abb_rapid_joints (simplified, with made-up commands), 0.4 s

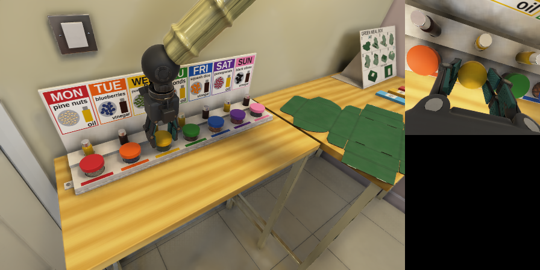R joints 124 6 34 93 -55 -44 73, 804 4 928, 14 -4 -99, -26 -97 0, 57. Torso joints 647. Base. Camera 389 300 1328, 51 -60 -62, -73 -68 5
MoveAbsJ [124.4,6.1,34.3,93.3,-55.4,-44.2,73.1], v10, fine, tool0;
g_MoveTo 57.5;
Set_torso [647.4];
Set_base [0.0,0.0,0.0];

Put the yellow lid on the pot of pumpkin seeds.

MoveAbsJ [120.4,9.2,38.2,88.3,-49.2,-51.7,64.9], v50, fine, tool0;
g_MoveTo 55.2;
Set_base [0.2,0.0,0.0];
